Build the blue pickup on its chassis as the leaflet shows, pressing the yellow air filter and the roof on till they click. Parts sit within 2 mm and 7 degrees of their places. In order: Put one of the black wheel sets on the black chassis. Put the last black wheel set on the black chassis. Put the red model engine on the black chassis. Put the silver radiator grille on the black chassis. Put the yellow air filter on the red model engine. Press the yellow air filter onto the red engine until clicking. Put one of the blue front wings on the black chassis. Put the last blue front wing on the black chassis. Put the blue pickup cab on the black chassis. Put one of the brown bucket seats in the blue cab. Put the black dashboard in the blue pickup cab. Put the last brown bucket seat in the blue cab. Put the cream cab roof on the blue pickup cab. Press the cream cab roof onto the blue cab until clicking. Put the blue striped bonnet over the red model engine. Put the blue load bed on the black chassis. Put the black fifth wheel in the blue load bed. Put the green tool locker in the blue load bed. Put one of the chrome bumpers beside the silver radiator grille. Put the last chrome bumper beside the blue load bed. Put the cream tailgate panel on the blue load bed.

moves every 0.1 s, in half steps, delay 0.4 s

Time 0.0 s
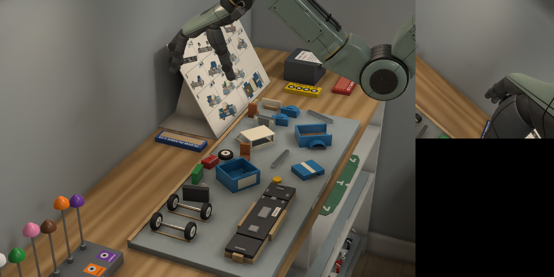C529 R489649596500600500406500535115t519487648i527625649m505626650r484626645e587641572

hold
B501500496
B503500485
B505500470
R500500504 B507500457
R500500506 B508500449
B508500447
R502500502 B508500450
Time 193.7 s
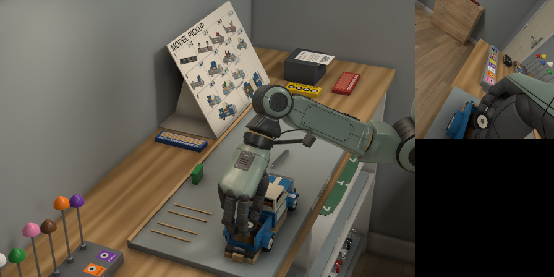C529 R513708530501600501442501419032t520530649i531581650m508581650r487551567e606681563

R500506500
R500508500
R500508500
R500508500
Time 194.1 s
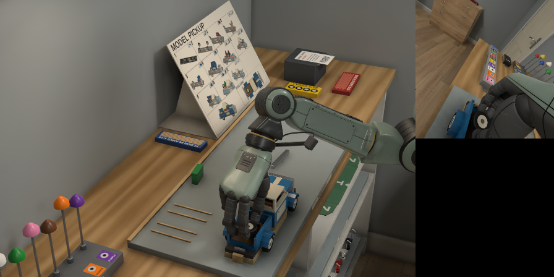C529 R513709530499600501441500419032t520530649i531581650m508581650r487551567e607681563

R500508500
R500508500
R500506500
R500504500
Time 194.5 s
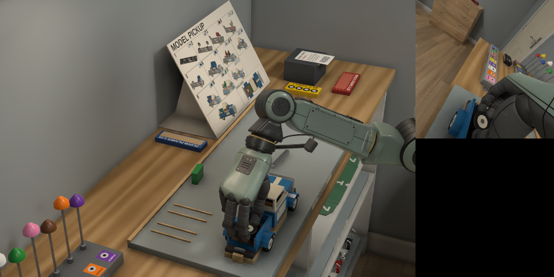C529 R513711530499600501441500419032t520530649i531581650m508581650r487551567e608682563

hold
hold
Rt500506499i499497499m500497499
Rt500501500i500499500m500499500
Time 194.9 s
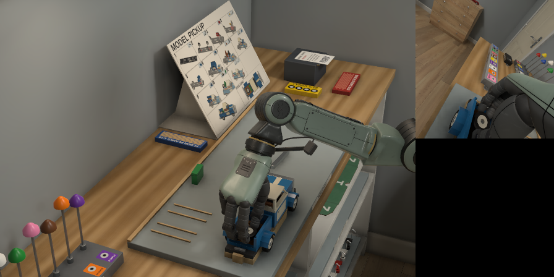C529 R513712530499600501441500419032t520530649i531581650m508581650r487551567e608682563

Rt500499500i500501500m500501500
Ri500501500
Rt500499500i500501500m500501500
Rt500499500i500502500m500502500
Rt500496500i500504500m500504500
Ri500504500
Rt500496500i500504500m500502500
Ri500503500
R500494502
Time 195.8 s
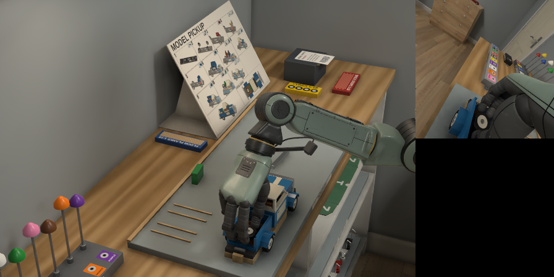C529 R513712530499600501441500419035t520528649i531583650m508582650r487551567e608682563

R500476502
R500452500t500499500i500499500r500499501
R500430500t500501500r500498506
R500424500t500502500r500497508
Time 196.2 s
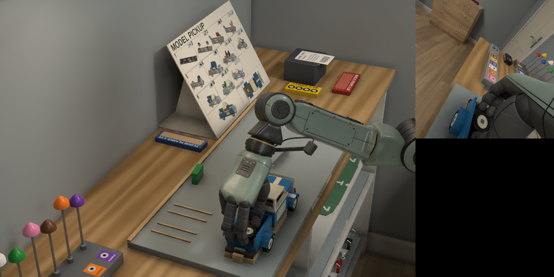C529 R513712530499600501441500419041t520526648i531586650m508586650r487551567e608682563

R500432500r500497508
R500452500m500501500r500499506
R500480500r500500504
Rt499500500r500501503
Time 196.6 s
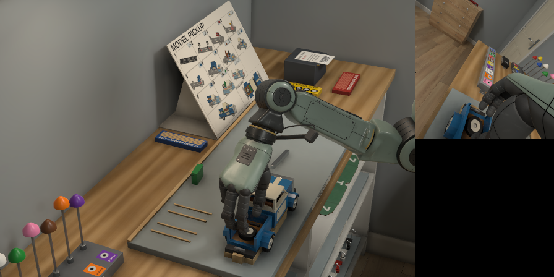C529 R513703530499600501441500419043t520524649i531587650m508586650r487550569e605681563

R500500500
hold
Rt500499501i500502501m500499500
Rt500491502i498511503m499488493
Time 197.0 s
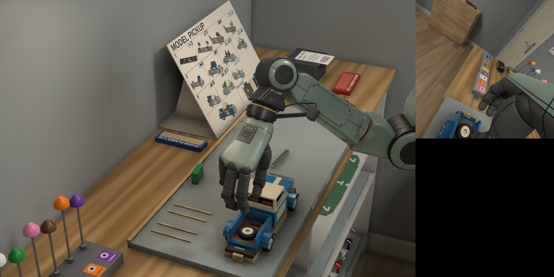C529 R513692530499600501441500419041t520526649i531586650m508586650r487548578e601679563

Rt500477502i495525502m498471473
Rt500468499i493531499m499470455
Rt500470497i493527496m501481455
Ri493515496m501493471
Rm501497488
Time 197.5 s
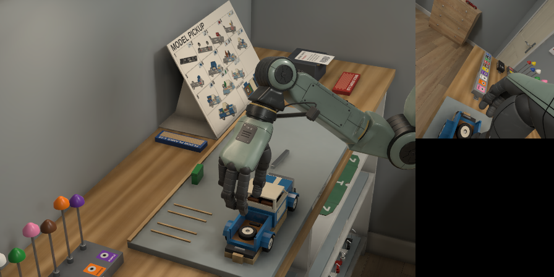C529 R513692530499600501441500419046t519521650i530593652m508579646r487549580e600679563

Rm500498492
Rm500500494
R498494508502498500500t500507501i499497501
R491486522502496502500t500511501i499493501
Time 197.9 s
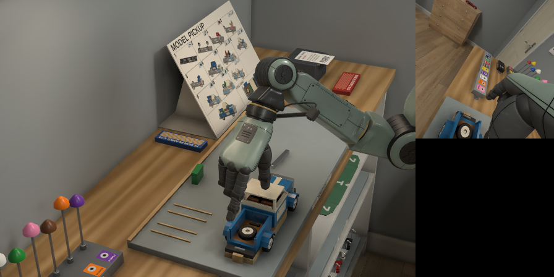C529 R513692530499600501441500419082t519488648i521624649m507553596r487549580e600679563

R482488541504494506500t500512501i500490502
R473504565506492508500t500510500i500490501
R469516577506492508500t500510500i500490500
R471520575506492508500t500511500i500490500
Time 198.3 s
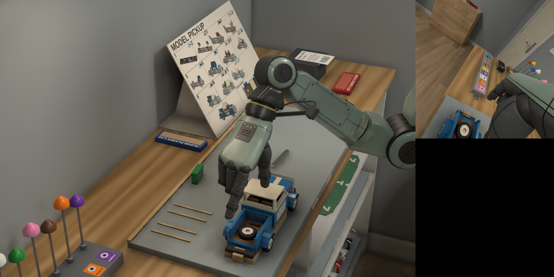C529 R512691531499600501442501419078t519491648i519624649m508552590r487549580e600679563

R473520571506490510500t500511500i500490500
R473520569506490510500t500511500i500490500
R473518567506492508500t500503500i500490500
R473518567506492508500t500502500i500497500
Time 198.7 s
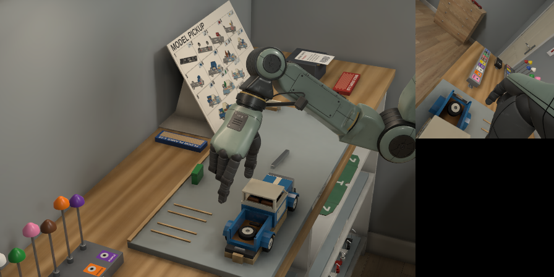C529 R506693545493600505447500415057t519505649i519609650m508552590r487549580e597677567

R473520569506492510500t500502500i500497500
R473520569506492510500t500502500i500498500
R473518567506492510500t500506499i501493499m500500497r500500498
R473518567506492510500t500501500i500499500m501500500r500499500
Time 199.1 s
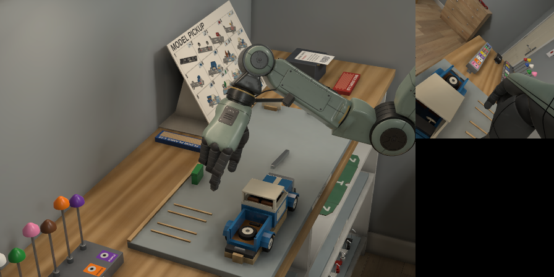C529 R500697561486599507453500412041t519515649i519597650m508552590r487549580e595676573

R473520567506492510500m500500501
R475520567506492508500r500500501
R477518563504492508500
R480514553504494508500
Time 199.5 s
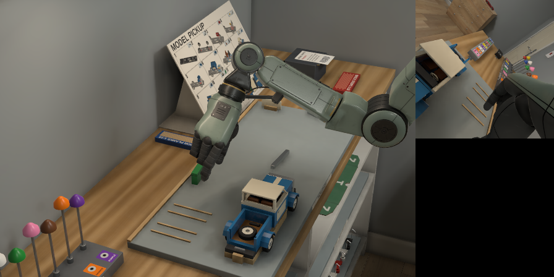C529 R493701576478597510459500409036t520518648i520593650m508553588r487549579e592674578

R484510541504496506500
R489508530502496504500
R493504518
R498502508500500502500
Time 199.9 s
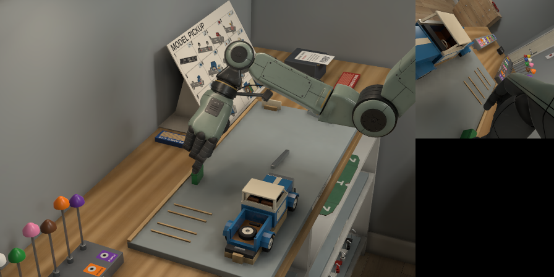C529 R488705590471595511465500406038t519517649i519595650m508552590r487548579e589671584

hold
hold
hold
R500518500502500500500
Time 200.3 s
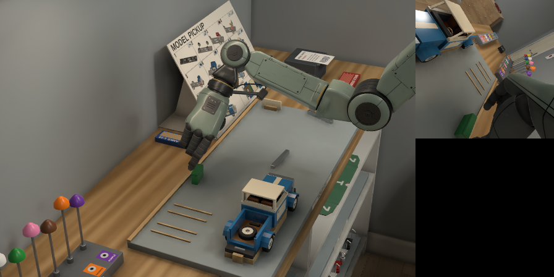C529 R485707596468594511467500406038t519517649i519595650m508552590r487548580e587669588

R500534500
R500538498
R500532498
R500518500
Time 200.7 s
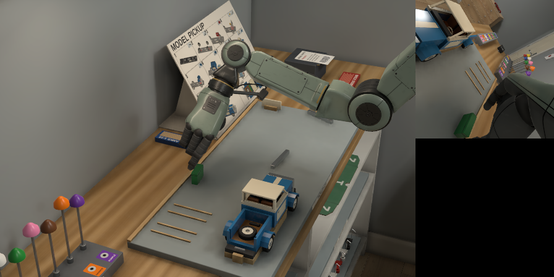C529 R485707596468594511467500406038t519517649i519595650m508552590r487548580e587669588

hold
hold
hold
hold
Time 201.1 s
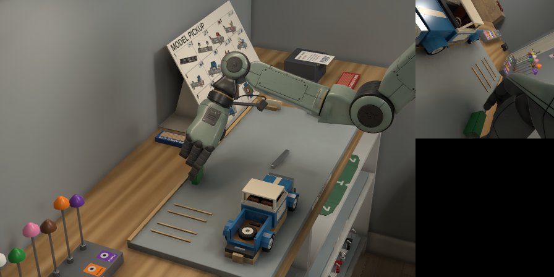C529 R485715596468594512467500406038t519517649i519595650m508552590r487548580e588670587

Rt500504500i500496500
Rt500505500i500495500
Rt500505500i500495500
Rt500505500i500494500
Rt500504500i500494500
Rt500504500i500494500
Rt500504500i500493500
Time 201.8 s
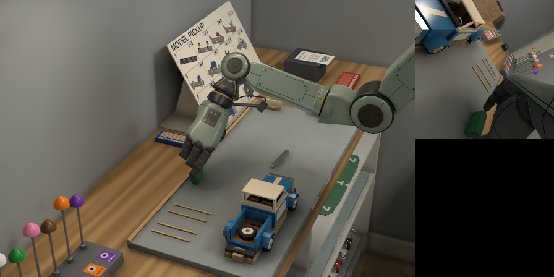C529 R485715596468594512467500406033t519520649i520592650m508552590r487548580e588670587

Rt500502499i500495499
Rt501507499i501491498m500500497r500500498
Rt501512498i502488497m500499496r500500496
Rt501514497i501488497
Rt501515497i501487497m500500496r500500496
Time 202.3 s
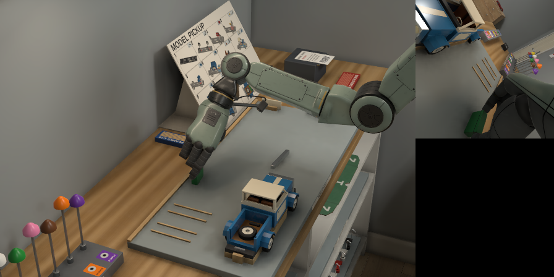C529 R485715596468594512467500406026t519524649i520586651m508552590r487548580e588670587

Rm500500496r500500497
Rm500500496r500500497
Rt501513498m500500496r500501497
R500496500
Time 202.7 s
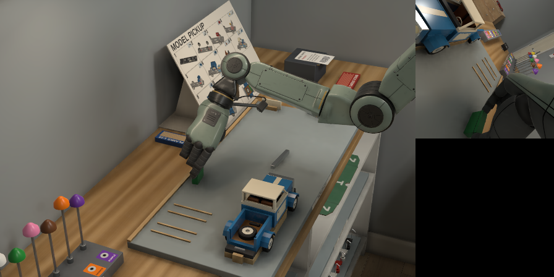C529 R485715596468594512467500406024t519525649i520584650m508552586r487548576e588670587

R500490500m500500496r500501497
R500490500
Rt501514498m500501497r500501497
hold
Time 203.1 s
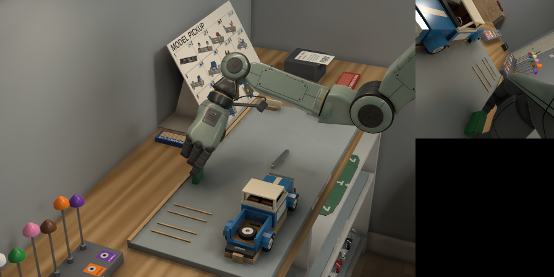C529 R485715596468594512467500406024t519525648i520584650m508552582r487549572e588670587

hold
Rm500501499r500501499
Re502494500
Re502486498
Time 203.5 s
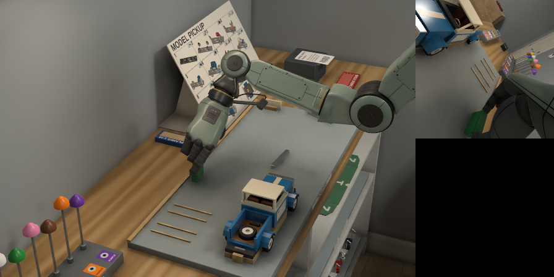C529 R485713596468594512467500406025t519525649i520584650m508553577r487550569e588670587

Re502478498
Re504474498
Re504470498
Re504466498
Re502462498
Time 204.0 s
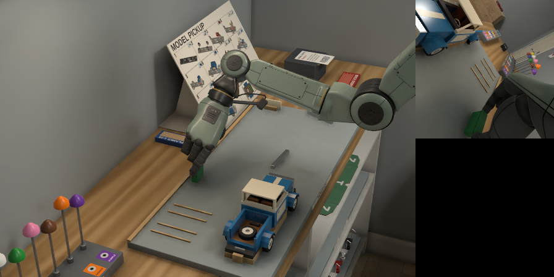C529 R485713596468594512467500406025t519525649i520584650m508554576r487551568e588668587

Re502460498
Re500460500
Re500462500
Re500468500
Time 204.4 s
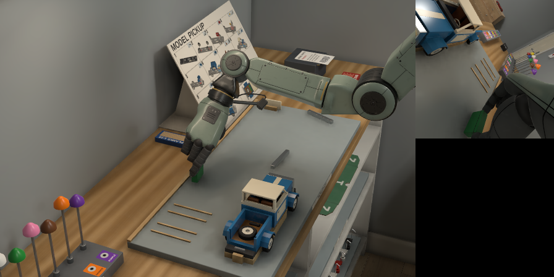C529 R485713596468594512467500406025t519525649i520584650m508554576r487551568e588662587

Re500472500
R500498500e500478500
Re500486500
hold
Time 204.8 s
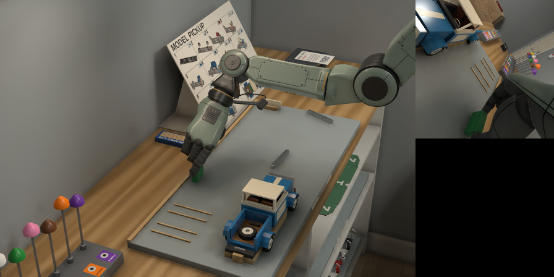C529 R485713596468594512467500406025t519525649i520584650m508554576r487551568e588653587

hold
R507482486500510500500
R513466473500520500500
R522462459502530500500
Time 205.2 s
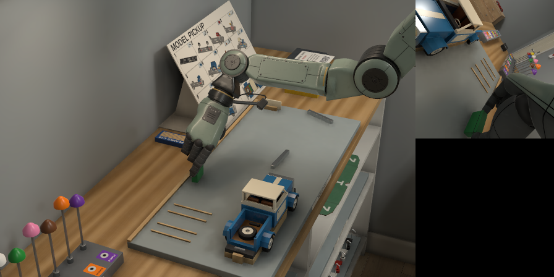C529 R485713596468594512467500406025t519525649i520584650m508554576r487551568e588648587

R526462449502538500500
R528462445500542500500
R526460443500546500500
R529460441500548500500
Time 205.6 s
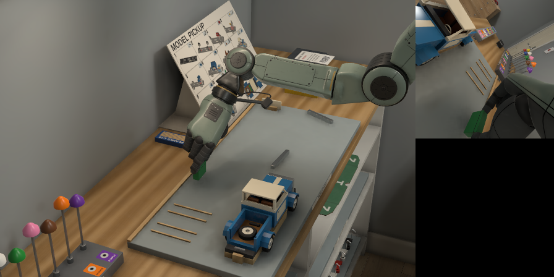C529 R487709592469594515457501410025t519525649i520584650m508554576r487551568e592651584

R531458439500548502500
R531458437500550502500
R529458437500550500500
R529460439500550500500
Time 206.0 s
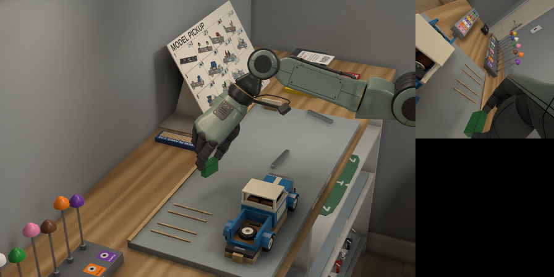C529 R493700580476594525430501429025t519525649i520584650m508554576r487551567e606659574

R529460439498550500500
R529460437498552500500
R531464433500556500500
R533472429500560500500
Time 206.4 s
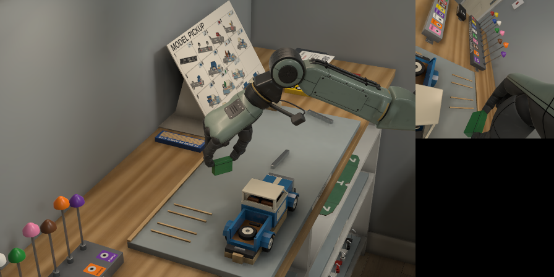C529 R501691567486594532409500460025t519525649i520584650m508554576r487551567e615662566

R535486425500562498500
R533508427500558498500
R529542441500548498500
R520570461500534498500
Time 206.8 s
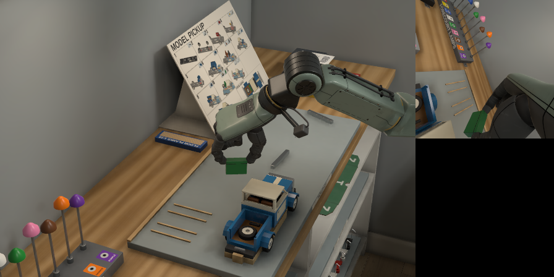C529 R508683553499594534400499500025t519525649i520584650m508554576r487551567e616662560

R511576482500518498500
R502570496
R500560500
R500546500498500500500
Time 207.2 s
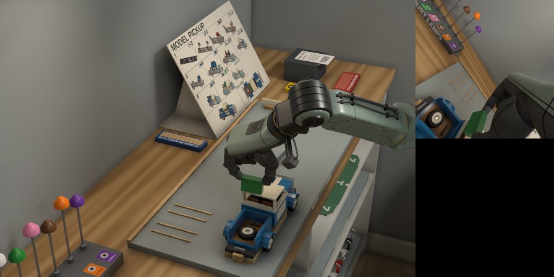C529 R516688539512594532408499539025t519525649i520584650m508554576r487551567e611659551

R502524500
Rt500514497
hold
hold
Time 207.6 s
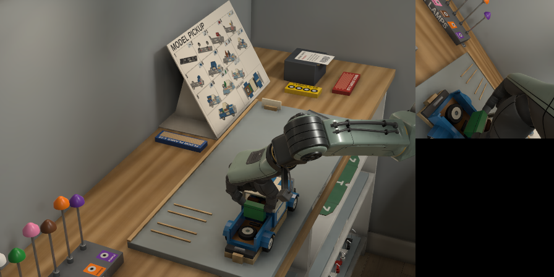C529 R516702537515594531410500543025t519525649i520584650m508554576r487551567e612660550

R500500502
R500504504500500498500
R500506504
R500504502
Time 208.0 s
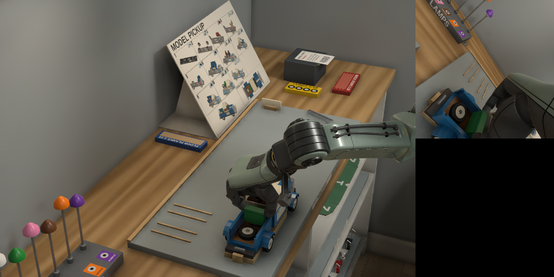C529 R517704537515594531410500543025t519525649i520585650m508554576r487551567e612660551

R500502502
R502504502
R502504500
R500504500
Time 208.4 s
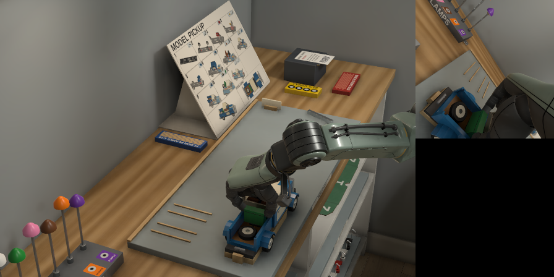C529 R517705538516594531410501543025t519525648i520585650m508554576r487551567e612660551

hold
hold
Rt500509499i501492499
Rt500502500i500498500
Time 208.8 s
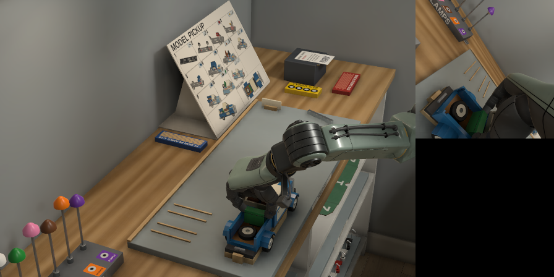C529 R517706538515594531410500543025t519525648i520584650m508554576r487551567e613660551

R500502500t500499500i500501500
hold
Rt500500499i500501500
Rt500500499i500502500
Rt500497500i500505500
Rt501496500i500508500m500499505r500498504
Ri500508500m500498508r500497507
Rt501500500i500504500m500498509r500498509
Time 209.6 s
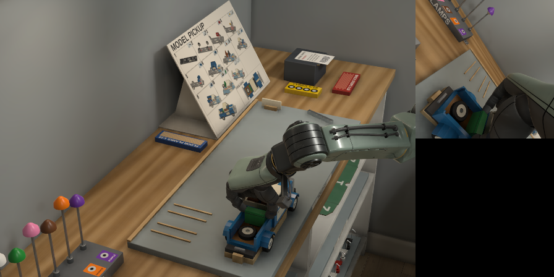C529 R517706538515594531410500543028t518522648i520585650m508554576r487551567e613660551

Ri500500501m500500507r500499507
Ri500498500m500501506r500500505
Rr500500503
hold
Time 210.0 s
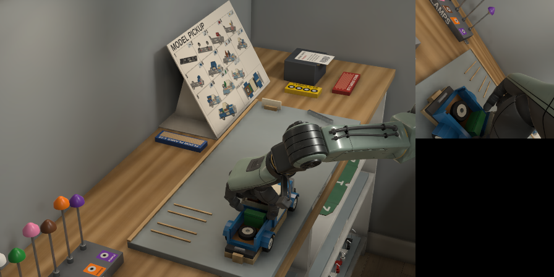C529 R517706538516594531410501543035t519519648i519593650m508552582r487549573e613660551

Rr500500501
R500494500
R500478500
R500468500
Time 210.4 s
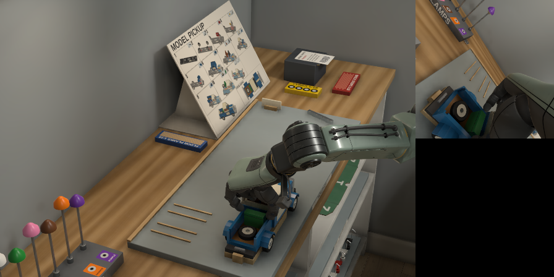C529 R517706538516594531410501543033t520520648i520592650m508553589r487549579e613660551

R500478500
hold
hold
R500474500t500499500i500501500
R502448504500502500500t500496500i500505500
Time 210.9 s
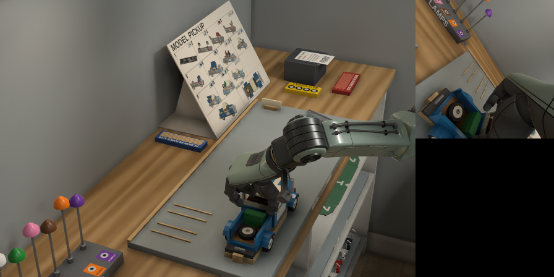C529 R517702538515594531410501543033t520520648i520592650m508553589r487548580e612660551

R509436518498502500500t500492500i500508500
R518440543496504502500t500489500i500511500
R531458575496506502500t500488500i500511500
R542482604494508502500t500488500i500511500
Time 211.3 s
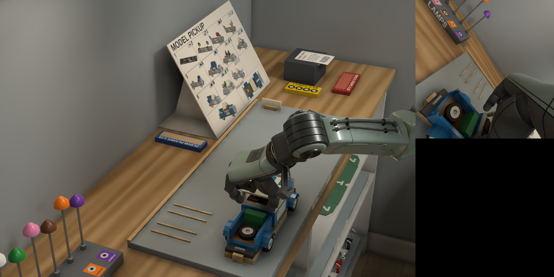C529 R517699538516594531410501543033t520520648i520592650m508553589r487548580e612660551

R547502618494510504500t500489500i500511500
R549514620494510504500t500489500i500511500
R549522618494510504500t500489500i500510500
R547524618496510506500
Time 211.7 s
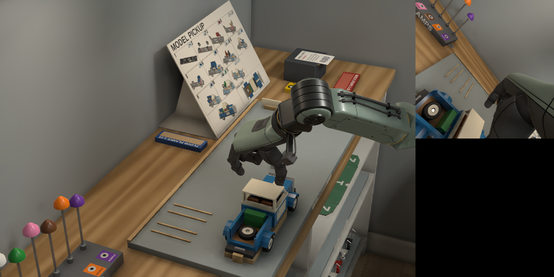C529 R520687547515595528411501546049t519509648i520603650m508553589r487548580e614661554

R547526614496510506500
R547526612496510504500
R545524608496510504500
R542522604496510506500
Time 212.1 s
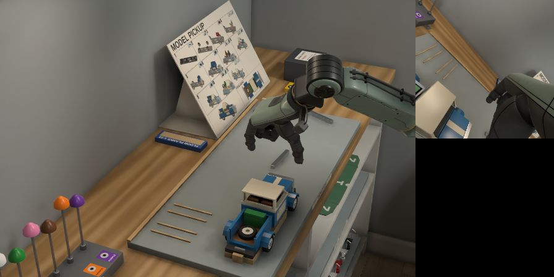C529 R531689573514597521415501552071t519495648i519618650m508553589r487548580e629664564

R540522602498508506500
R540522600498508504500
R540522598498508504500
R540524598498508506500
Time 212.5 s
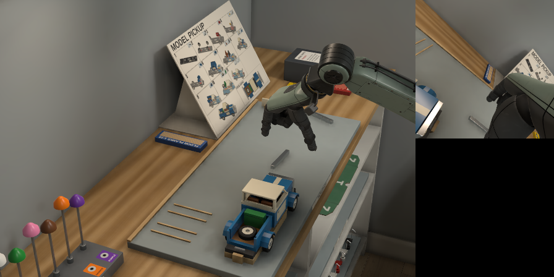C529 R541694598512598515419501558076t519491648i519620650m508553589r487548580e642665565

R540524598496508506500
R540522600496508504500
R540522602498510504500
R541524608498510504500
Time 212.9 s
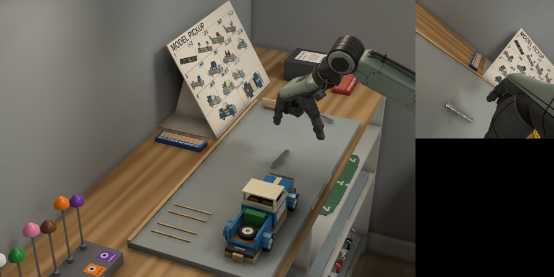C529 R550699619509599511422500563076t519491648i519620650m508553589r487548580e646665563

R545526614496510506500
R545526616496510506500
R545526614498508506500
R540522598498508504500
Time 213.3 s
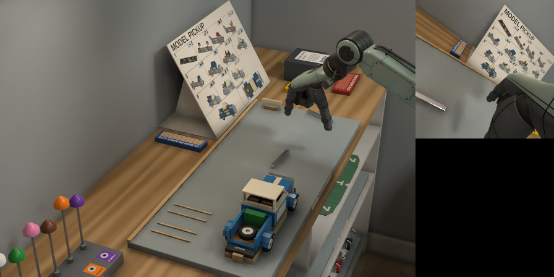C529 R559704641506600506427500568076t519491648i519620650m508553589r487548580e643665564

R531516573498506504500
R516508545500504502500
R505504518
R500500504
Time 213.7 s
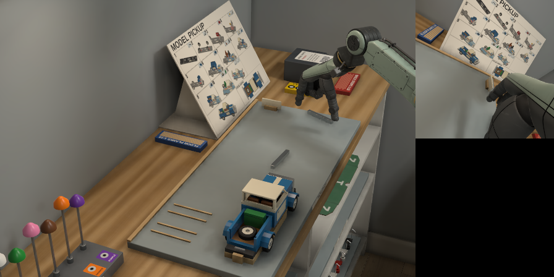C529 R569710666501600502431499573076t519491648i519620650m508553589r487548580e636664573

hold
hold
R500518498
R500536498
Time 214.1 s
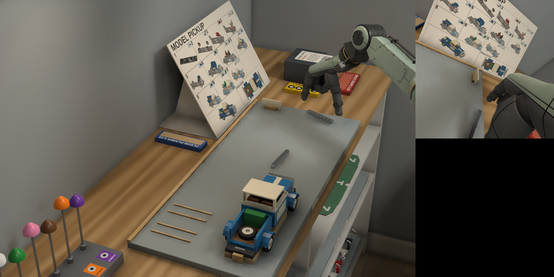C529 R573712677499600500434499575076t519491648i519620650m508553589r487548580e634664580

R500540498
R498532500
R500518500
R500506500
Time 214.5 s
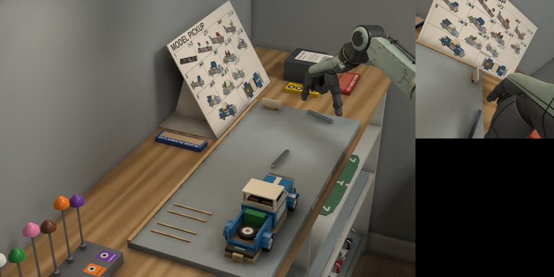C529 R573713677499600501434499575076t519491648i519620650m508553589r487548580e634664579

hold
hold
Rt500503500i500499500
Rt500506500i500496500
